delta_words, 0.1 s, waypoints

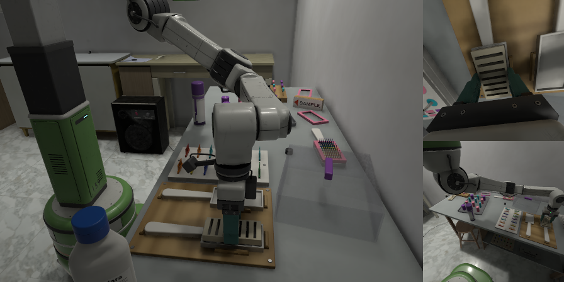R 30 425 452, 0 100 -8, 15 8 99, 59. Base. Camera 1314, -1 45 89, 100 3 0

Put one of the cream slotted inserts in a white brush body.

R down 1 away 2 tipaway 0 close 4 B500500500
